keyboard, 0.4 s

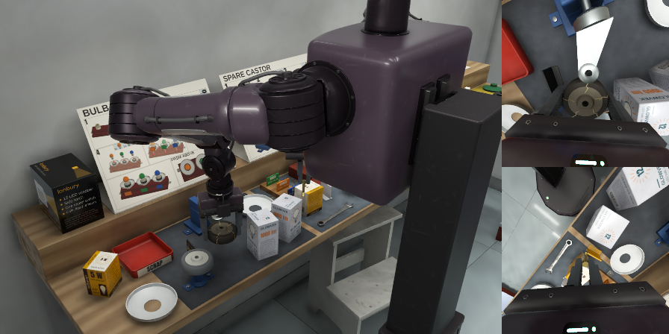R 147 655 1154, 0 100 1, -100 0 5, 12. L -83 730 1003, 0 100 0, 96 0 28, 79. Base. Camera 810, 0 47 88, 100 1 0

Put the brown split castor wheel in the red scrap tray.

R> x12 L> a49 r34 s17 e1 x10
